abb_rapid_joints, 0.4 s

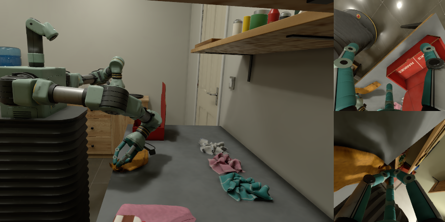R joints 90 14 -118 78 -125 144 -38, 412 -194 39, -57 -53 -63, -46 -43 77, 0, tips 0 -5 148, 7 2 148, -9 7 149. L joints 88 70 -63 131 -128 140 84, 338 331 199, 0 0 -100, 26 97 0, 142, tips 0 82 147, 71 -41 147, -71 -41 147. Torso joints 305. Base. Camera 517 -1080 443, 9 98 -20, 100 -9 4
T_ROB_R: MoveAbsJ [89.8,14.0,-117.6,78.2,-124.9,144.1,-38.0], vmax, fine, tool0;
T_ROB_R: g_MoveTo 0.0;
T_ROB_R: Set_thumb [0.0,-5.5,147.8];
T_ROB_R: Set_index [6.7,2.4,147.9];
T_ROB_R: Set_middle [-8.6,7.2,149.2];
T_ROB_L: MoveAbsJ [88.1,69.6,-63.2,130.8,-128.0,140.5,84.4], vmax, fine, tool0;
T_ROB_L: g_MoveTo 142.1;
T_ROB_L: Set_thumb [0.0,82.0,146.6];
T_ROB_L: Set_index [71.1,-41.0,146.5];
T_ROB_L: Set_middle [-71.1,-41.0,146.5];
Set_torso [305.2];
Set_base [0.0,0.0,0.0];

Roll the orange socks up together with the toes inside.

T_ROB_R: MoveAbsJ [89.5,10.4,-120.3,72.7,-124.1,144.5,-41.3], vmax, fine, tool0;
T_ROB_R: g_MoveTo 35.1;
T_ROB_R: Set_thumb [0.0,20.7,130.5];
T_ROB_R: Set_index [-23.9,-13.7,121.9];
T_ROB_R: Set_middle [24.6,-14.2,122.1];
T_ROB_L: MoveAbsJ [88.1,69.6,-63.2,130.9,-128.0,140.4,84.5], vmax, fine, tool0;
Set_base [-0.2,0.1,0.0];
